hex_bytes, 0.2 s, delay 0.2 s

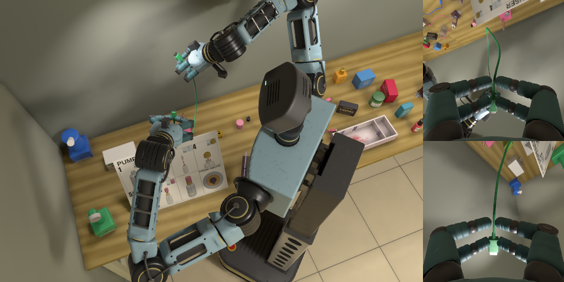R -116 909 738, -64 71 30, -42 0 -91, 4, tips 19 -10 109, 19 10 109, -19 13 110, -19 -13 110. L -131 905 531, 12 62 77, -99 0 16, 3, tips 19 10 109, 19 -10 109, -19 -11 109, -19 11 109. Base. Camera 1472, -3 89 46, 100 3 0

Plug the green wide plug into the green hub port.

7FF806800800800800F7F8008008008008008008008008008008008008048027FC800800800F8B80080080080080080080080080080080080084E85382F
